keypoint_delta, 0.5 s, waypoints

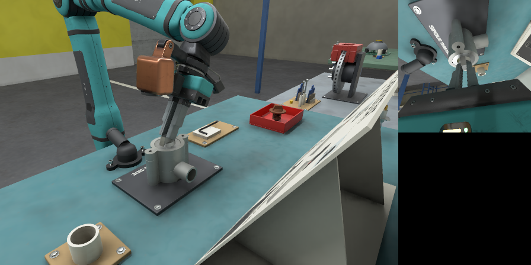R -64 215 469, -34 86 -39, 75 0 -66, 11. Camera 1165, 0 42 91, 100 0 0

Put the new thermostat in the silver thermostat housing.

R501499501486500510512500488
